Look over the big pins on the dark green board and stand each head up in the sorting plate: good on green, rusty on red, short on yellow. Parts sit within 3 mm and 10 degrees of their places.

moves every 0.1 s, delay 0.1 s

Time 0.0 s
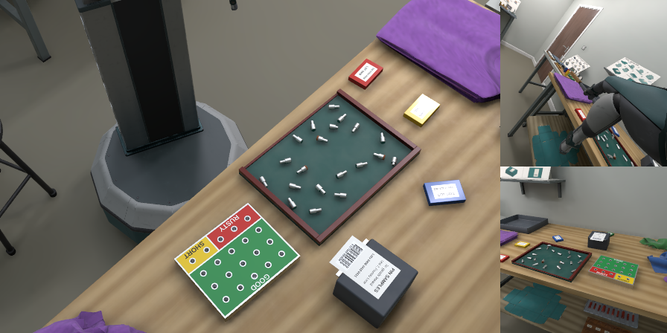C558 R498744527548588505588452501096t515488623i521606624m504606625e510648523

hold
Rm500498500
Ri498500500m500481499
Ri496500500m500456485
Ri495500500m501445462
Rm502459456
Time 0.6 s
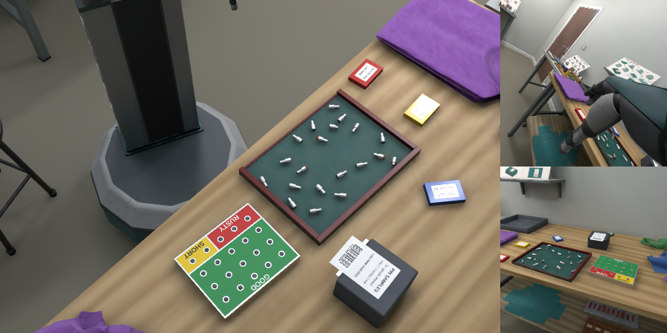C558 R498744527548588505588452501086t515488623i518605624m504573618e510648523

Ri498500500
hold
Rm501498493
Rt500501500i499499500m500500495
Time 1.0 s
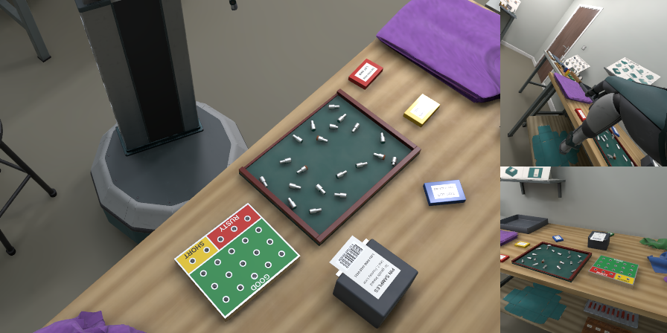C558 R498744527548588505588452501072t515488623i516605624m506543579e510648523

R501500499t500511501i499489501
R502499499t500514501
R502499499t500515501i500486501
Rt500513500i500487500
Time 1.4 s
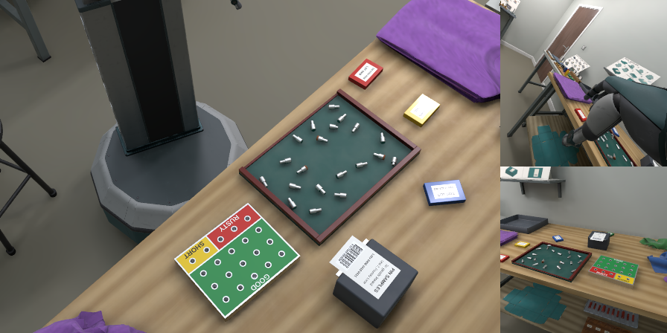C558 R499744527548588505588452501055t515499624i515595625m506544575e510647523

Rt500513500i501487500
R500500499500500500500t500513500i500489500
Rt500512500i500488500
R500500500t500510500i500488500
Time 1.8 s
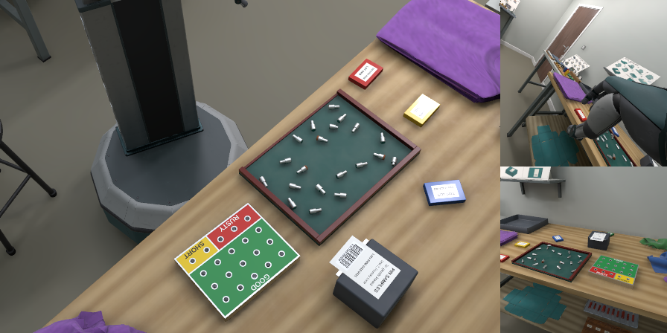C558 R499744526548588505588452501032t515515624i515579625m506544575e510647523

Rt500509500i500489500
Rt500508500i500495500
Rt500503500i500496500
Rt500499500i500499500
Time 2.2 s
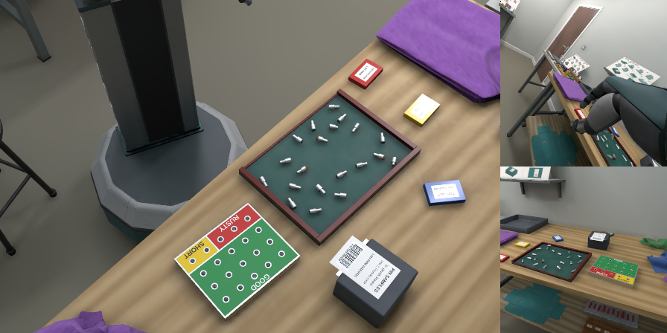C558 R499744526548588505588452501016t515525625i515568625m506543574e510647523

R503500500t500506498i501491498m500500499
R511500501t500503499i500496499
R524500502t501510498i501491498m500500498
R541500504500499500500t500499501i499504501m500500501
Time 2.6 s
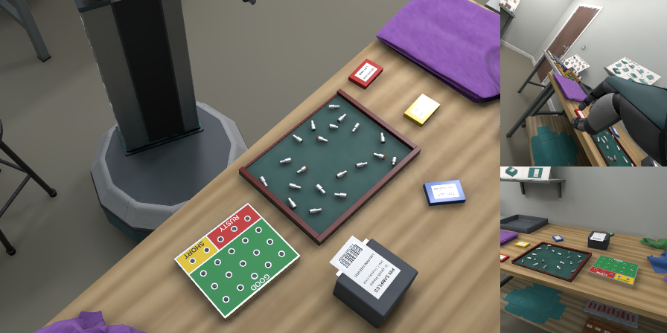C558 R502744527548588505588452501009t515529623i516562624m506543573e510646523

R554499500499501502500
R561496489499504504500
R560492474498507507500
R554490459497509509500
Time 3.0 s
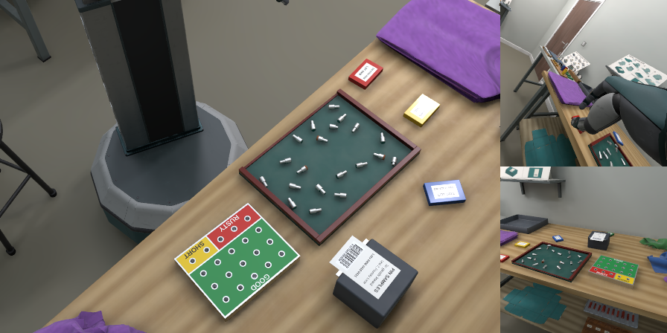C558 R521744526546589504589454500011t515528624i515565625m506543575e513632521

R546490448497511510500
R537490442497512511500
R530490437498512511500
R525489433498512511500
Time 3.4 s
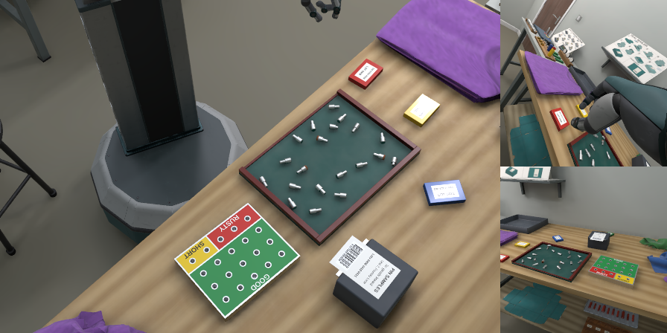C558 R542740504531595493594468486012t515528624i515566625m506544575e512614507

R519490432499511511500
R513490430500511511500
R508490429500511511500
R503490428501511510500
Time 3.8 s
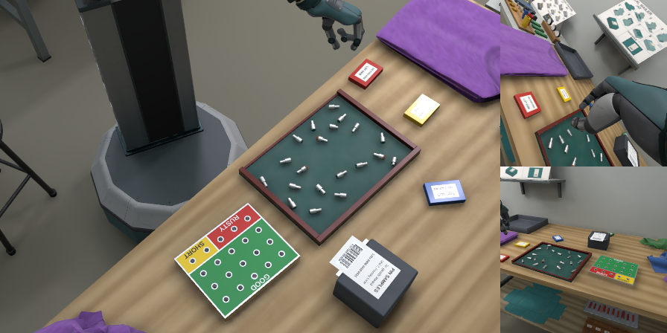C558 R548737480517598489594481473012t515528624i515566625m506544575e506603491

R498491428501511510500
R493491428502511510500
R489491431502510509500
R487492438502509508500
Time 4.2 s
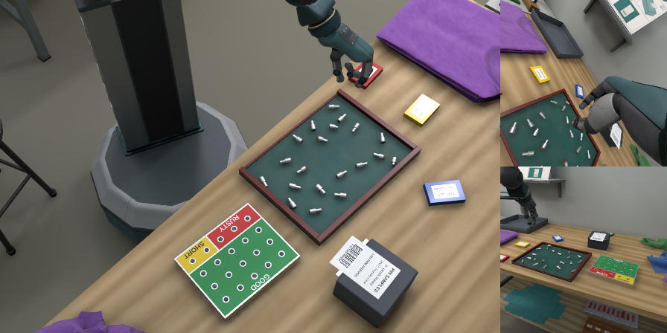C558 R547733448500600491590496457012t515528624i515566625m506544575e498598478

R488495452502506506500
R491497471501504504500
R494499487
R497499495
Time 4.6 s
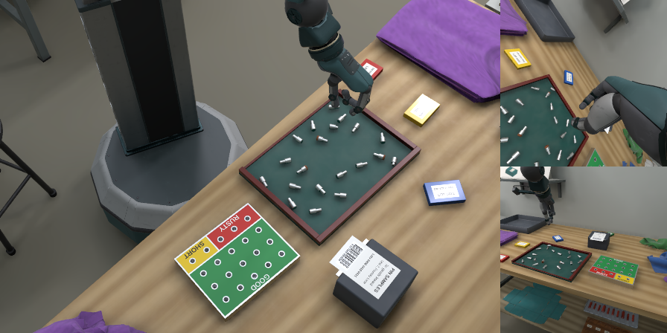C558 R543731432492599494586504450012t515528624i515566625m506544575e492597469

hold
hold
hold
hold
hold
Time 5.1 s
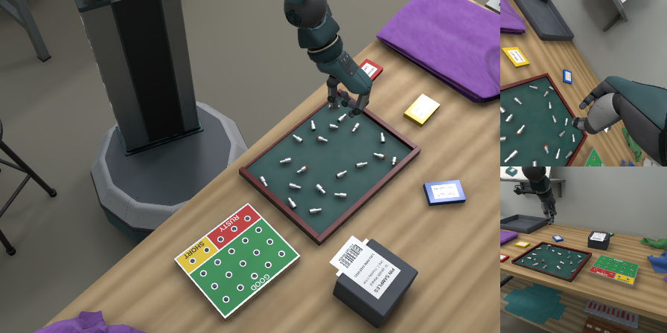C558 R543731431491599493586504450012t515528624i515566625m506544575e492597468

R500504500e500504500
R500510500e500510500
R500518500e500517500
R500523500e501523500
R500527500e501527499
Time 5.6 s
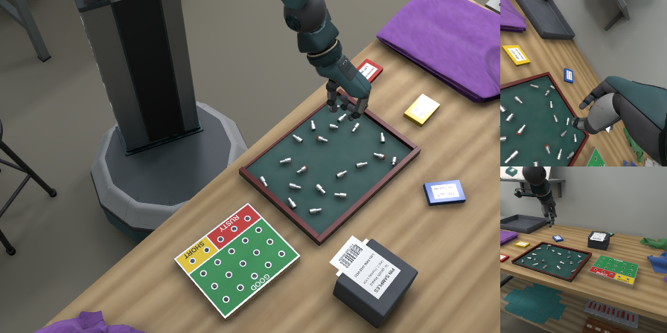C558 R543735431491599493586504450012t515528624i515566625m506544575e492601468

R500526500e501526499
R500522500e500522500
R500521500e500521500
R500521500e500521500
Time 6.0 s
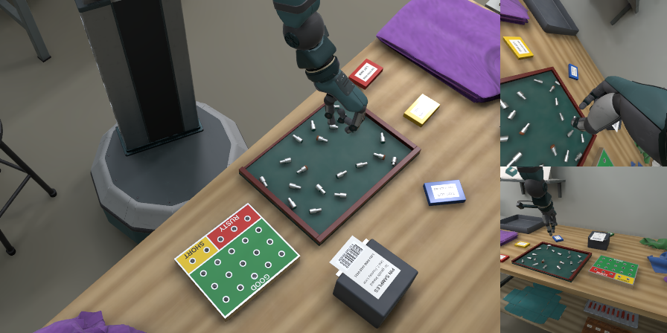C558 R543745431491599493586504450012t515528624i515566625m506544575e492611468

R500520500e500520500
R500519500e500519500
R500518500e500519500
R500519500e500519500
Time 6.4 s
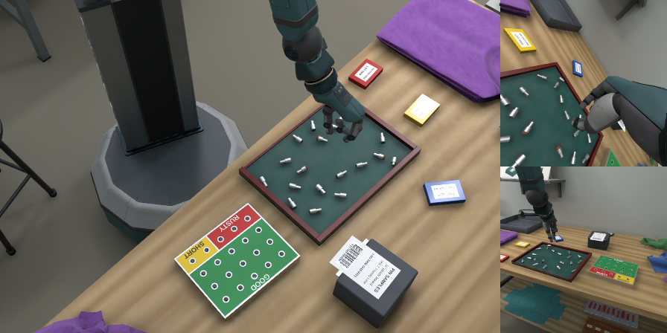C558 R543754431491599493586504450012t515528624i515566625m506544575e492620468

R500518500e499518500
R499513500e498514501
hold
hold
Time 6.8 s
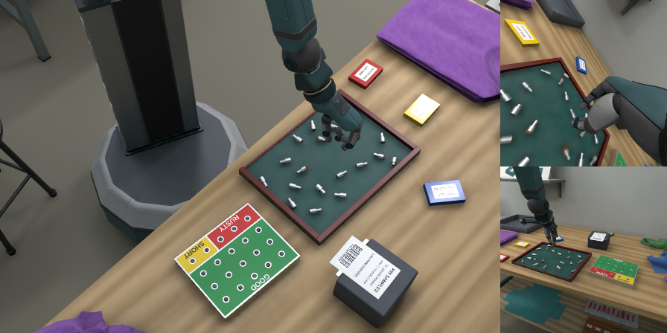C558 R543761431491599493586504450012t515528624i515566625m506544575e492627468

R500500500
hold
hold
R504499507501501499500t500498500i500502500
